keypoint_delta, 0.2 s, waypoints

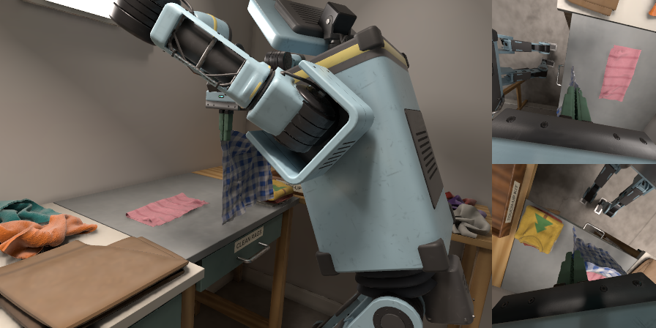R 97 77 1052, 1 100 -1, 15 -1 -99, 3. L -51 97 871, 1 100 1, -82 0 57, 2. Base. Camera 1192, 1 19 98, 100 -7 0

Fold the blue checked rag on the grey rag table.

R502501499499499506501499497 L502499501495500499502500494 B500500500
